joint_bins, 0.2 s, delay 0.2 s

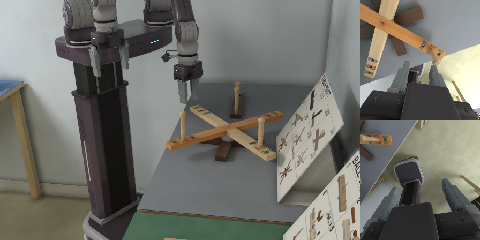R joints 15 0 16 135 0 28 -10, 291 -253 336, 0 0 -100, -10 -99 0, 94. L joints -32 33 43 65 0 38 32, 440 -52 210, 1 -1 -100, 0 -100 1, 44. Torso joints 859. Base. Camera 1361 -1038 739, -64 65 -41, 72 69 -4

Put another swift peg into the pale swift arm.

128 128 128 128 128 128 128 255 153 105 145 150 128 113 103 120 128 128 128 128
